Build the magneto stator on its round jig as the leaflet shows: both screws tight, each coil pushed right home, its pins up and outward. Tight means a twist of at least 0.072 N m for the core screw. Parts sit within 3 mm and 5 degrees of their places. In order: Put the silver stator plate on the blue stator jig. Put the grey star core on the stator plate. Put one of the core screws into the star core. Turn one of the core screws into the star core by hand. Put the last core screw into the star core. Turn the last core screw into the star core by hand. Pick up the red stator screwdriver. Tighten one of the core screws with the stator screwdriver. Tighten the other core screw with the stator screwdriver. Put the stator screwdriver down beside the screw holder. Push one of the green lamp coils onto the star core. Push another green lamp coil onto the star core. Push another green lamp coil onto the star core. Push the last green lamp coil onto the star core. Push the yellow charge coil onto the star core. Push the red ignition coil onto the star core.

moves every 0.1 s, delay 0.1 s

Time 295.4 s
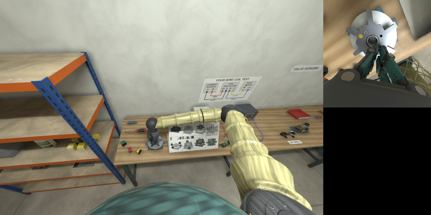C542 R482702368500600500563500423007e598615359

R498500499500510500508
hold
hold
hold
hold
R499498500
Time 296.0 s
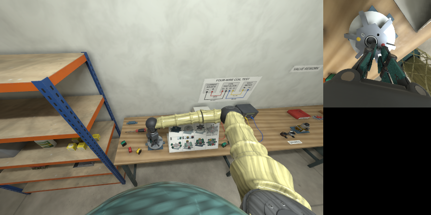C542 R482702368500600500552500415015e598617359

R499495500500499500500
R498490502500497500500
R496486504500493500504
R490485510500483500500
R485487516500472500509
